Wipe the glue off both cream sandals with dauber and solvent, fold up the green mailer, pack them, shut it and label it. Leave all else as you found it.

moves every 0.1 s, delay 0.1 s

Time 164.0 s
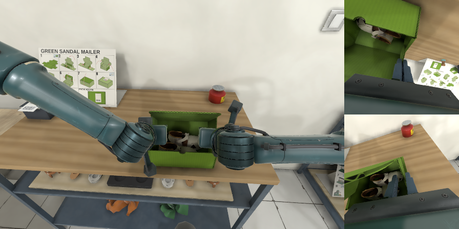C538 R534591345506560580599503490022e605553294 L486589348506560579400503505002e422512310 E504538

R499485479488500501500
R506481477486499500540
R520486487491496497540e519482486
R526489497494492494540
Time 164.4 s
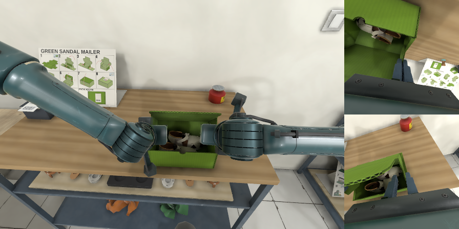C538 R535585338505571570600501491029e609547292 L486589348506561579400503505002e422512310 E504538

R520488502493488492540
R512487503492485491540
R510486503492485490533
R510485503492485490500
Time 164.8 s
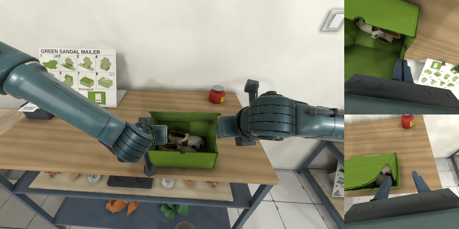C538 R543580339502577564599489511065e615541286 L486590348506561579400503505002e422512310 E504538

R510485503492485490500
R510486503492485490500
R509486503493486490500
R508486504493486490500
